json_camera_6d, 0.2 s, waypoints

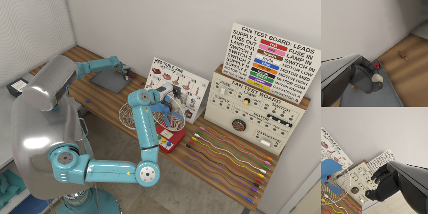R 57 -31 1174, 47 46 75, 56 -82 16, 34, tips 15 23 125, 21 71 125, 4 71 126. L -253 -223 1943, -2 70 71, -43 64 -64, 22, tips 16 -27 124, 21 -64 125, 4 -65 125. Base. Camera 1281, 2 -70 -71
{"right": {"position": [0.057, -0.031, 1.174], "rotation": [-0.687, -0.345, 0.639, 0.556, -0.816, 0.158], "gripper": 0.034, "thumb": [0.015, 0.023, 0.125], "index": [0.021, 0.071, 0.125], "middle": [0.004, 0.071, 0.126]}, "left": {"position": [-0.253, -0.223, 1.943], "rotation": [0.901, 0.324, -0.289, -0.434, 0.635, -0.639], "gripper": 0.022, "thumb": [0.016, -0.027, 0.124], "index": [0.021, -0.064, 0.125], "middle": [0.004, -0.065, 0.125]}, "base": [0.000, 0.000, 0.000]}

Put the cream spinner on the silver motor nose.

{"right": {"position": [0.057, -0.031, 1.174], "rotation": [-0.687, -0.345, 0.639, 0.556, -0.816, 0.158], "gripper": 0.034, "thumb": [0.015, 0.023, 0.125], "index": [0.021, 0.071, 0.125], "middle": [0.004, 0.071, 0.126]}, "left": {"position": [-0.251, -0.228, 1.899], "rotation": [0.901, 0.323, -0.290, -0.434, 0.634, -0.640], "gripper": 0.007, "thumb": [0.017, -0.042, 0.120], "index": [0.020, -0.055, 0.122], "middle": [0.005, -0.059, 0.123]}, "base": [0.000, 0.000, 0.000]}
